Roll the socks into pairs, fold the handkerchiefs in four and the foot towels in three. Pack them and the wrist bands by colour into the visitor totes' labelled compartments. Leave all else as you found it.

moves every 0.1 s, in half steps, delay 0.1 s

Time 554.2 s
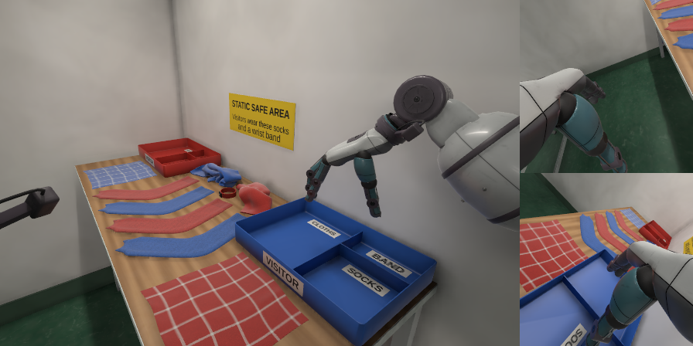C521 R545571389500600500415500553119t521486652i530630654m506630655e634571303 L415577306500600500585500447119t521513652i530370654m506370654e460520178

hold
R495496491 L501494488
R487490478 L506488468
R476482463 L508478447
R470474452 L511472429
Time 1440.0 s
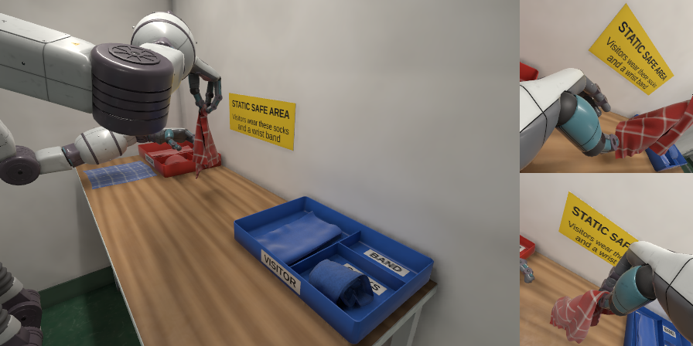C521 R455535491500600500581500559000t521547654i529564655m504558653e450512365 L425579528557526422419500441048t521476653i530408655m505408654e283588488

R502500502500508500500 L499500494498494500500
R502500502500512500500 L497500492498492500500e483506488
R502500502500516500500e500494516 L495498489498492498500e475504493
R503500504500518500500 L495496489498490498500e472502497
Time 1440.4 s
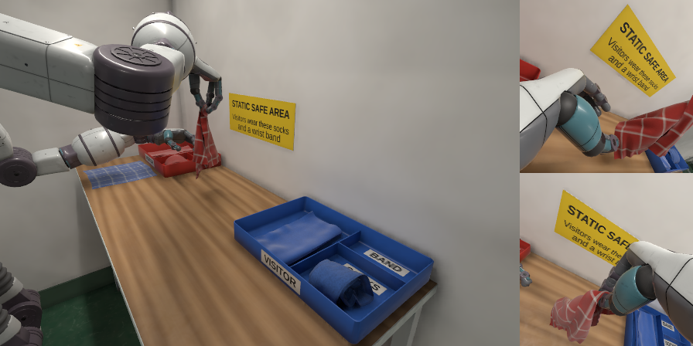C521 R455535492499600500585500552000t521547654i529564655m504558653e450512367 L425579527561525424422500438050t521477653i530407655m505407654e280589486

R503500506498518500500 L497500488498490498500e473504491
R503502504498518500500 L497500488498490498500e480506483
R505500505500518498500 L497498488498490498500
R505498505500518498500 L495498487498490498500
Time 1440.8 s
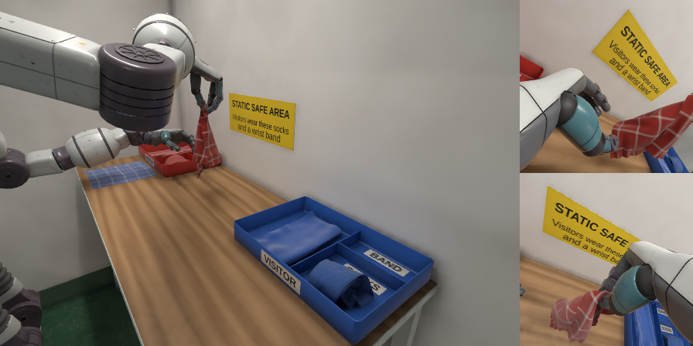C521 R456535493500600500592500540000t521547654i529564655m504558653e450511371 L425579525566523429427501432050t521477653i530407655m505407654e276590483

R502502504500518500500 L496500485498490498500
R503500504498520500500 L495498487498490498500e485508478
R505500505498520500500 L497498488498490498500e479504487
R503500504500518500500 L497500490498490498500e475502491
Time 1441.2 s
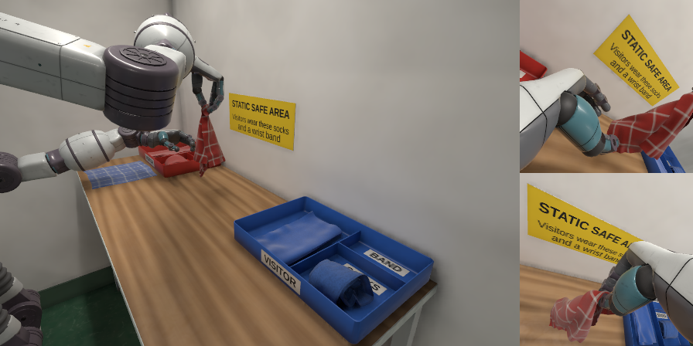C521 R457535494499600500596501527000t521547654i529564655m504558653e449512376 L424579522572522434432501427050t521477653i530407655m505407654e272592478

R503500504500518498500 L497498488496490498500e477502489
R504500502498518498500 L495498487498488498500e477502489
R503500504498518500500 L496498485498490498500e477504489
R503500504500520500500e499492522 L498500486498490498500e481502488
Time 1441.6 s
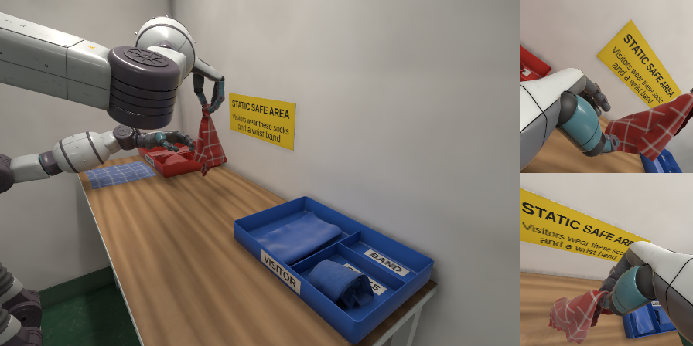C521 R458535494500600500599500514000t521547654i529564655m504558653e448512380 L423578520577520439438500422050t521477653i530407655m505407654e268592476

R503502504500520500500e502484518 L497500488498490498500e484502486
R505498505500518500500e502478518 L499496488498490498500e488502484
R503500504498518500500e502480520 L500500486498490498500e488504480
R503500504498518500500e502482520 L502500486498490498500e492504479
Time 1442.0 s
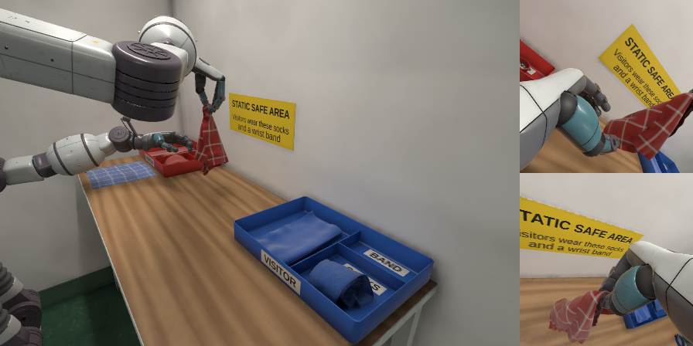C521 R459535495500600500600500500000t521547654i529564655m504558653e449509384 L423578517581518444444500417050t521477653i530407655m505407654e265593473

R503498504500518500500e502480520 L501498488498490498500e495504477
R505500505500520500500 L502500486498490498500e497506473
R506502503500520500500e500488520 L502500486498490498500e498506469
R503500504500518500500e502472518 L504500486498490498500e502506468
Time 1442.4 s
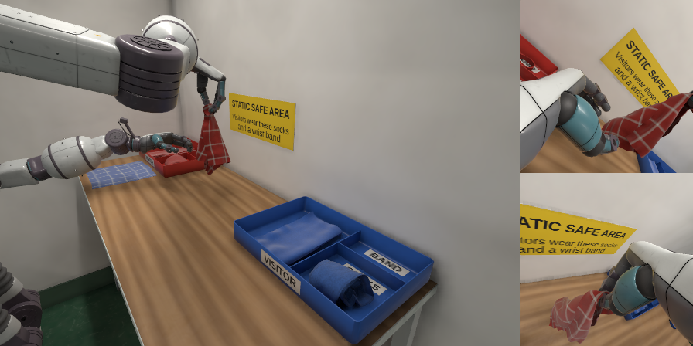C521 R460536496499600500599501486000t521547654i529564655m504558653e449506388 L424578515585516450450500414050t521477653i530407655m505407654e264594468

R503496504500518498500e506454515 L506496487498490496500e506504466
R503500504498518500500e506452517 L506502485498490496500e506506465
R504502502498518500500e506456517 L504502486498490498500e507506461
R505498505500518500500e504456517 L506498487498490498500e509506459
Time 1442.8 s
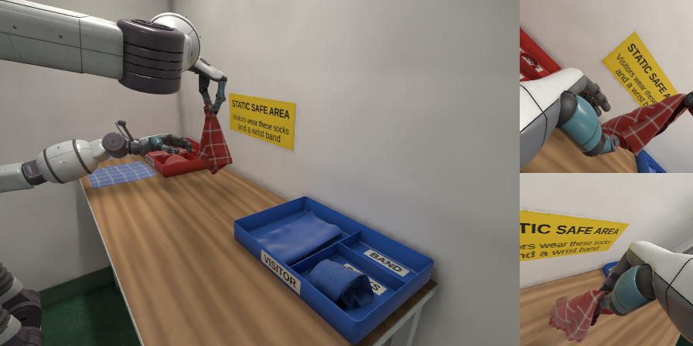C521 R460535497500600500596500474000t521547654i529564655m504558653e450497392 L425578512589513456456500410050t521477653i530407655m505407654e265595460

R505498505500520500500e502456516 L506496487498490496500e511504457
R503500504500520502500e500460518 L506502485498490496500e514504451
R503500504500518500500e500462518 L506500487498490498500e519504446
R504498502500516500500e498466516 L505500489498490498500
